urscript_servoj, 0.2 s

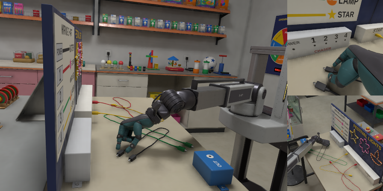R joints -26 92 209 -31 -53 93, 836 319 21, 40 41 -82, 71 -70 0, 8, tips 15 28 122, 15 65 123, 6 36 86, -8 32 78, -18 32 70. Torso joints 470. Base. Camera 994 972 363, -31 -92 -23, -95 30 7
servoj([-0.4583, 1.6100, 0.209, -0.5491, -0.9185, 1.6269])
rq_move(232)
set_thumb([0.015, 0.028, 0.122])
set_index([0.015, 0.065, 0.123])
set_middle([0.006, 0.036, 0.086])
set_ring([-0.008, 0.032, 0.078])
set_little([-0.018, 0.032, 0.070])
set_torso([0.470])
set_base([0.000, 0.000, 0.0000])

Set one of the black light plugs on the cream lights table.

servoj([-0.4614, 1.5976, 0.213, -0.5571, -0.9079, 1.6394])
rq_move(240)
set_thumb([0.015, 0.029, 0.122])
set_index([0.015, 0.064, 0.123])
set_middle([0.007, 0.036, 0.086])
set_ring([-0.009, 0.032, 0.078])
set_little([-0.018, 0.032, 0.071])
